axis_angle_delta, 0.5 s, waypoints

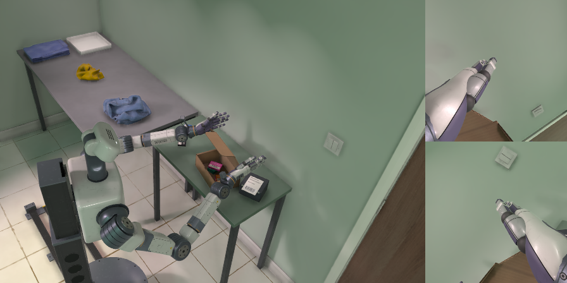R 743 41 1042, 43 86 26, 86 -48 15, 29, tips 55 104 74, 27 143 97, 4 153 102, -18 145 97, -40 123 85. L 731 279 1042, 52 -81 27, -81 -57 -15, 28, tips 55 -104 74, 27 -143 97, 4 -150 106, -18 -145 98, -40 -123 85. Base. Camera -37 -1092 2242, 36 68 -64, 91 -40 9

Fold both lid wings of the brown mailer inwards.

right position: -0.1 0.5 -0.4; rotation: -0.02 1.00 -0.01 6.9; gripper: 3.0; index: 0.0 0.0 0.0; middle: 0.0 0.0 0.0; ring: 0.0 0.0 0.0; little: 0.0 0.0 0.0
left position: 0.0 -0.5 -0.3; rotation: -0.16 0.99 0.00 6.8; gripper: 2.8; index: 0.0 0.0 0.0; middle: 0.0 -0.3 -0.4; little: 0.0 0.1 0.0
